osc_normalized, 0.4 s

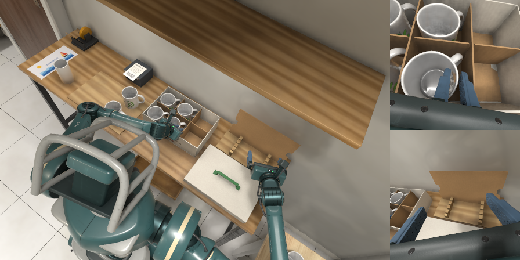R 455 -376 298, 85 22 -47, 25 -97 0, 110. L 516 26 86, 65 -16 -75, -25 -97 -1, 17. Base. Camera -58 -225 1149, 49 14 -86, 45 -89 11

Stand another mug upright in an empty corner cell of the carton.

[0.000, 0.000, 0.000, 0.000, 0.000, 0.000, -1.00, -0.034, 0.100, 0.373, -0.001, -0.002, -0.036, 0.68, 0.000, 0.000, 0.000]
